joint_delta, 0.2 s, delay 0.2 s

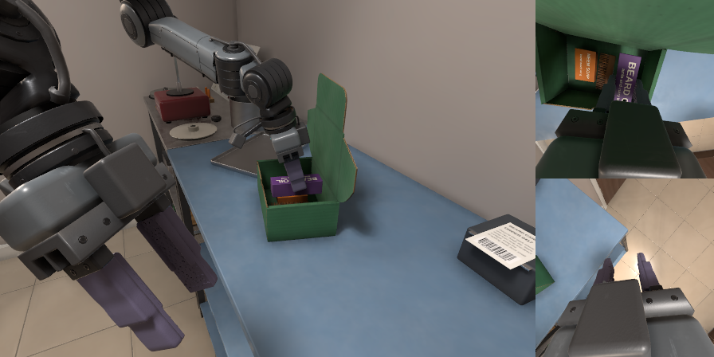R joints 1 71 -54 123 -6 -58 94, 352 -343 232, 50 -15 -85, -24 -97 3, 44. L joints 11 8 -42 76 1 -69 51, 460 68 110, 27 5 -96, 16 -99 0, 32. Torso joints 743. Base. Camera 430 -500 425, -5 87 -48, 100 4 -2

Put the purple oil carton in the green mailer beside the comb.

L538457490323511621497497 B500500500
